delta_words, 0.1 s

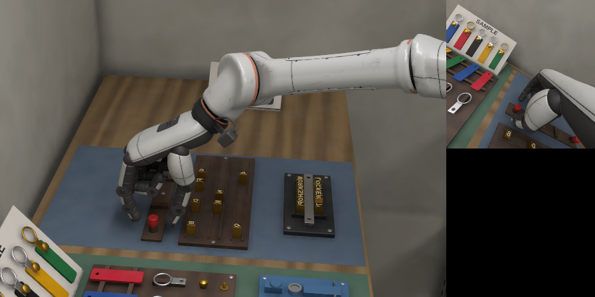R -101 758 1044, -7 99 -9, -99 -6 10, 22, tips 21 36 177, 21 97 178, 9 62 105, -14 57 93, -30 55 85. Base. Camera 799, 1 51 86, 100 -3 0

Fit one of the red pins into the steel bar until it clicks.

R up 2 near 2 tipaway 5 close 1t500500500i500499500m500500500r500500499l500500500 B500500500
